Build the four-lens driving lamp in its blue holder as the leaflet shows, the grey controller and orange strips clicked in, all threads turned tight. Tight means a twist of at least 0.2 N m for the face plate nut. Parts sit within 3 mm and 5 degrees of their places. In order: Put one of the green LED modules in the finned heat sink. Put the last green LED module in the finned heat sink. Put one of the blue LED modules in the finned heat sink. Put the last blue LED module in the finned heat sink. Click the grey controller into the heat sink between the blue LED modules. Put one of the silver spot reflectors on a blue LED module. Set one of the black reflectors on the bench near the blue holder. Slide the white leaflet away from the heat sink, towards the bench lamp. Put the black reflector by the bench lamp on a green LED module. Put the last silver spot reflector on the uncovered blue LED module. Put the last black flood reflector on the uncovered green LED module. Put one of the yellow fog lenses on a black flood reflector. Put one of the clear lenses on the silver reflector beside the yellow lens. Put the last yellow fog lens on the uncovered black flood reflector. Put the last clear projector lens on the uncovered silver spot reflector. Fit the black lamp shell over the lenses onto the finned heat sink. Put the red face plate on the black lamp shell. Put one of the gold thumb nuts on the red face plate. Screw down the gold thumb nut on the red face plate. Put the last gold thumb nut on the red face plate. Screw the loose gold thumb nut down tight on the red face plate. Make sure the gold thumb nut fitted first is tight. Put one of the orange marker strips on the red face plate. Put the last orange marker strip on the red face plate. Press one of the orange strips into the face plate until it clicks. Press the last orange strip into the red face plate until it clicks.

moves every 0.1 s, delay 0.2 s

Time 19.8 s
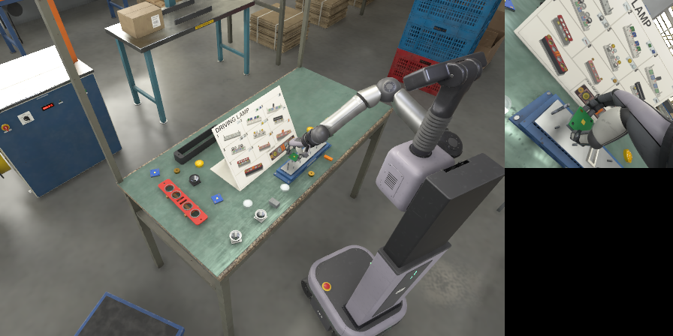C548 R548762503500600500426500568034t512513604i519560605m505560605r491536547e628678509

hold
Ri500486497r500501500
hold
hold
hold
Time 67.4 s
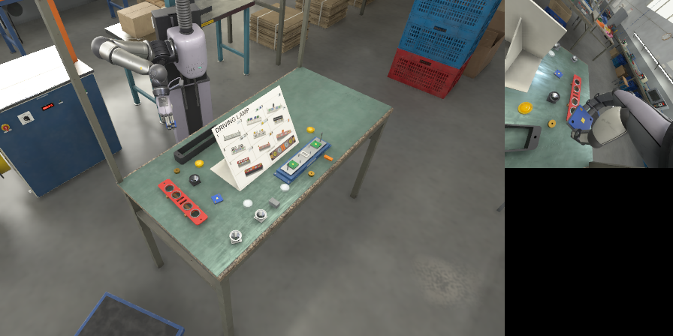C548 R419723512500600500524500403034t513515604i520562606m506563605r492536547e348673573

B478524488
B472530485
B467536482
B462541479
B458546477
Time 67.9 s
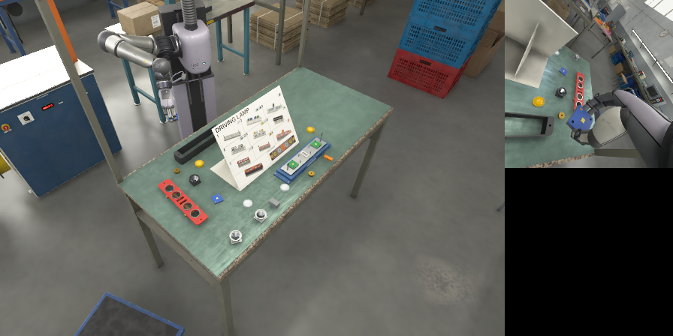C548 R419723527500600500520500402034t513515604i520562606m506563605r492536547e350673588

B455549475
B454552474
B453553473
B452554473
B452553473
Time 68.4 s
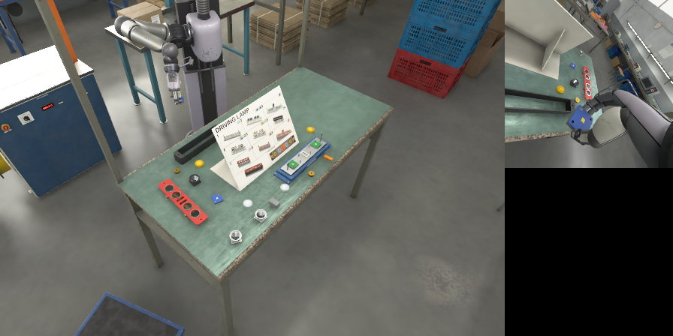C548 R421723558500600500511500401034t513515604i520562606m506563605r492536547e358673624

B453552474
B455549475
B459546477
B463541479
B467536482
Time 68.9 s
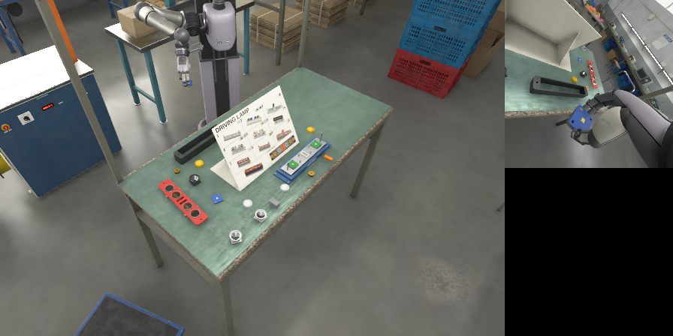C548 R427723592500600500502500400034t513515604i520562606m506563605r492536547e370673664

B472530485
B478524488
B484517491
B491510495
hold
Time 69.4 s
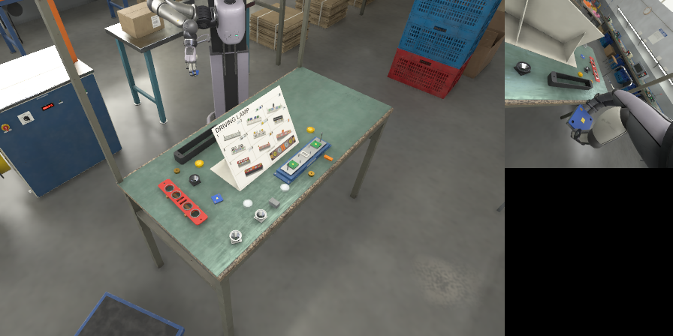C548 R432723612500600500496500400034t513515604i520562606m506563605r492536547e380673689

R500501498
hold
hold
hold
hold
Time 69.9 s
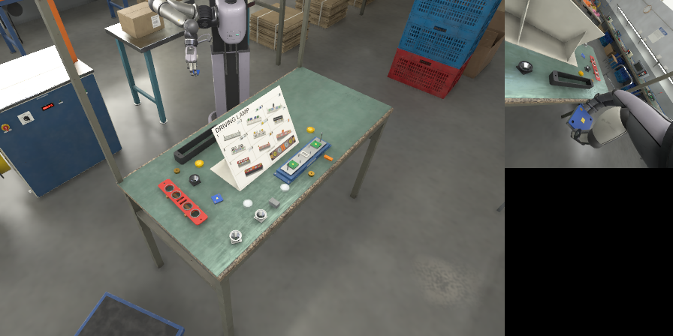C548 R432723613500600500495500400034t513515604i520562606m506563605r492536547e381673692

hold
hold
hold
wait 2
B498503499
B493511495
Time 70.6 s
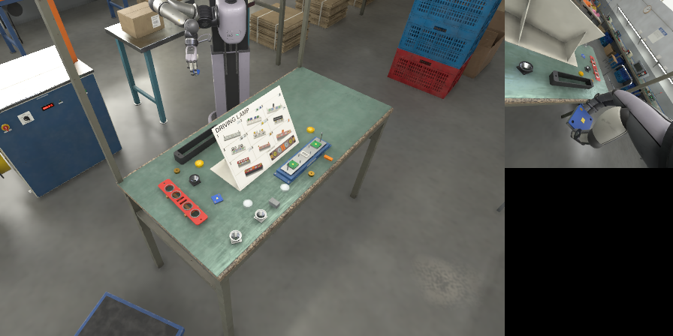C548 R432723614500600500495500400034t513515604i520562606m506563605r492536547e381673692

B485523489
B478534483
B472543479
B468550476
B466553475
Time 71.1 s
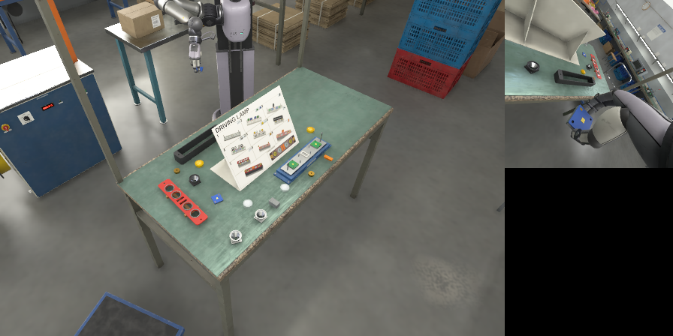C548 R437723623500600500492500400034t513515604i520562606m506563605r492536547e387673701

B466552475
B469548476
B473542479
B479533484
B486521490
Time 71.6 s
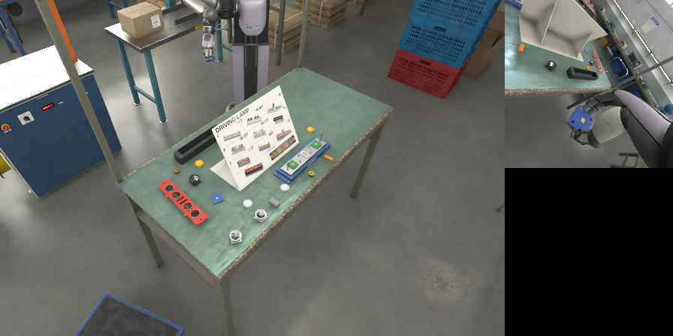C548 R450723648500600500483500401034t513515604i520562606m506563605r492536547e407673730

B494509495
B497503496
B495504491
B491508483
B487511476
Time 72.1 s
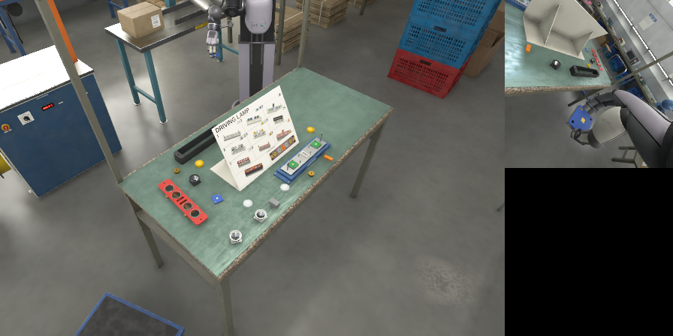C548 R453723655500600500480500402034t513515604i520562606m506563605r492536547e415673740

B483515469
B479519462
B476522456
B473525450
B470528444
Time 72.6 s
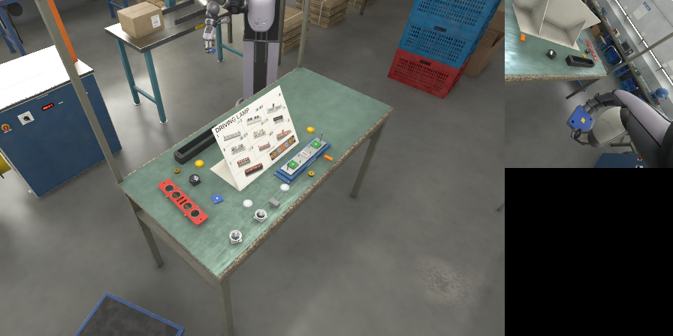C548 R447723670500600500469500405034t513515604i520562606m506563605r492536547e418673757

B468531438
B465533433
B463536429
B461538425
B459540421
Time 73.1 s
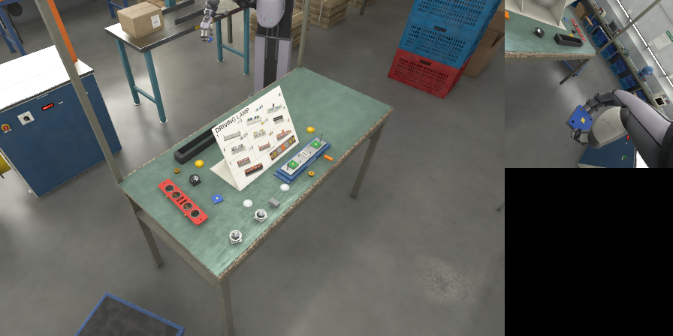C548 R440723703500600500449500414034t513515604i520562606m506563605r492536547e430673792

B457542418
B456543416
B456544414
B455545413
B455546412
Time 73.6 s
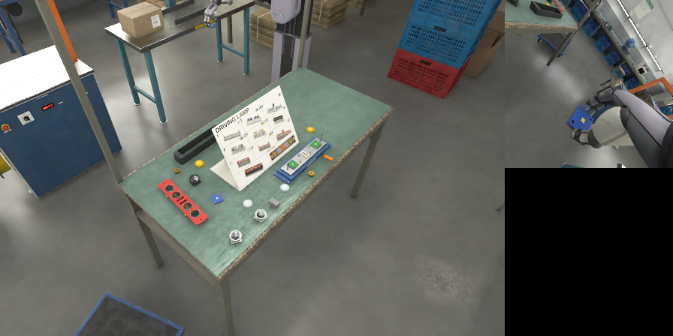C548 R443723748500600500427500432034t513515604i520562606m506563605r492536547e459673836

B455545412
B455545413
B455544414
B456543415
B458542418
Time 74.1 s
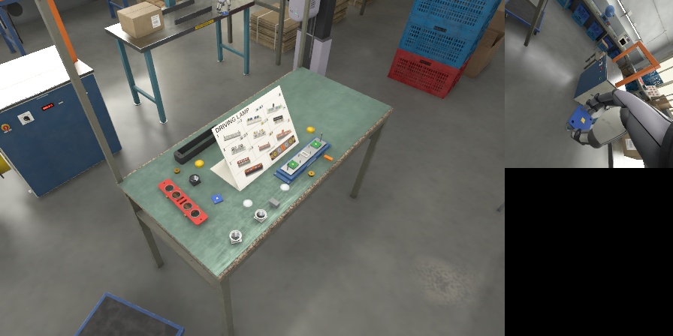C548 R461723793500600500409500459034t513515604i520562606m506563605r492536547e503673872

B459541421
B461539424
B463536428
B465534432
B467531437
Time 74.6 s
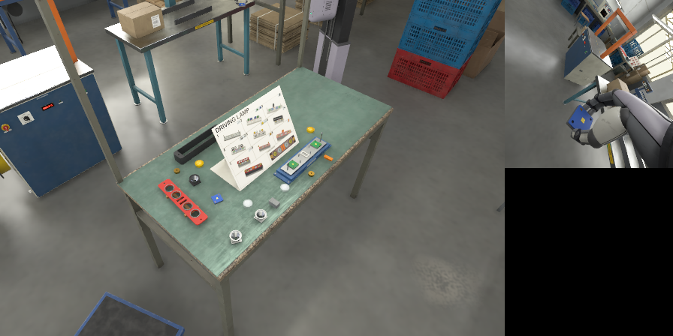C548 R489723828500600500401500487034t513515604i520562606m506563605r492536547e552673891

B469529443
B472526449
B476522454
B479519460
B483516468
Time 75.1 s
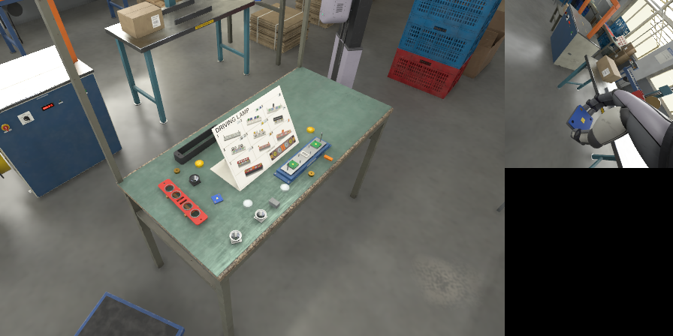C548 R515723847500600500400500508034t513515604i520562606m506563605r492536547e592673895

B486512475
Rt503525493m499487496 B490508482
B494505488
B497503495
B497503499
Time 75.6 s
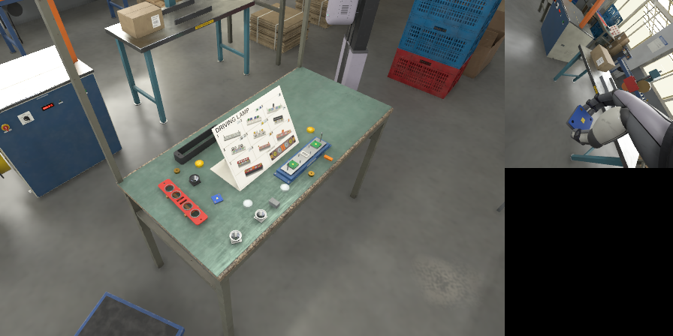C548 R528723854500600500402500518034t513515604i520562606m505562605r492536547e612673895

B495505501
B491509500
B487513500
B483518500
B479521500
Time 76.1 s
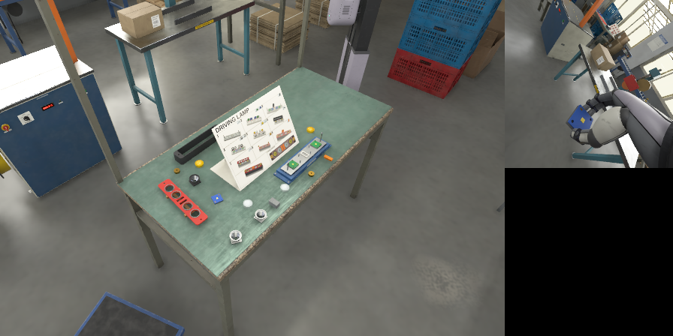C548 R531723852500600500402500518034t514515604i520562606m505562605r492536547e615673892

B475524500
B472528500
B469531500
B466534499
B463537499
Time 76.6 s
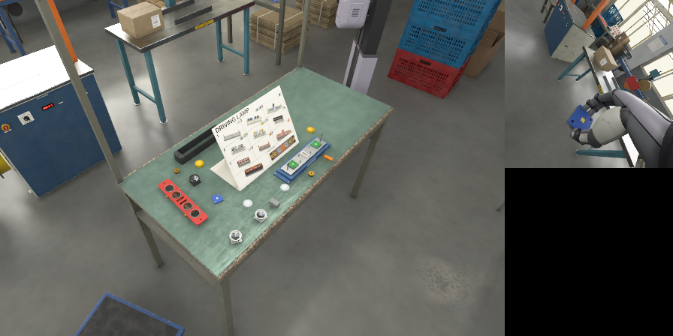C548 R544723840500600500402500518034t514515604i520562606m505562605r492536547e627673881

B461540499
B458543500
Rt501525493m500488496 B455545500
B453547500
B452549499
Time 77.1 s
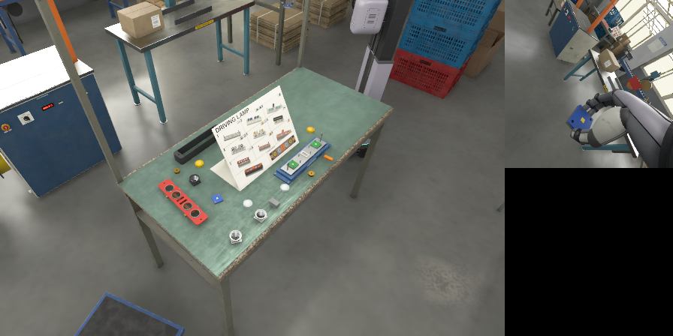C548 R565723820500600500402500519034t514515604i520562606m505562605r492536547e647673862

B450551499
B448552499
B447553500
B446554500
B446554499
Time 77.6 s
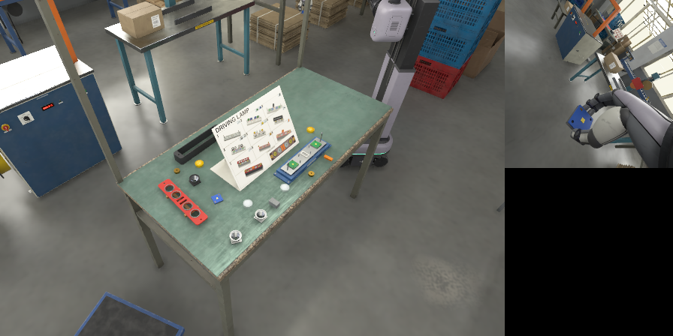C548 R592723795500600500402500519034t513515604i520562606m505562605r492536547e674673837

B445555499
B445555499
B445555500
B446554500
B447554499
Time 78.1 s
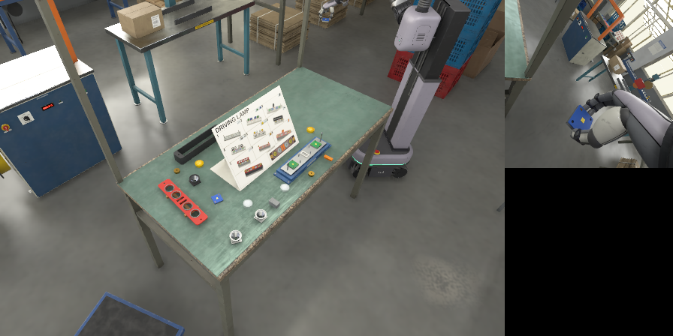C548 R621723767500600500402500519034t513515604i520562606m505562605r492536547e703673809

B448553499
B449551499
B451549500
B453548500
B455546500
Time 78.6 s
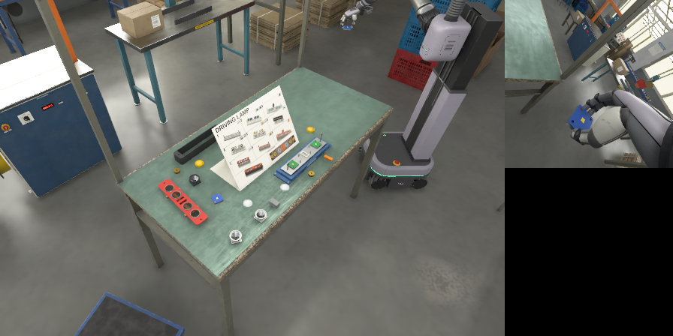C548 R649723740500600500402500519034t513515604i520562606m505562605r492536547e732673782

B457543499
B459541499
B462538499
B465535500
B468532500
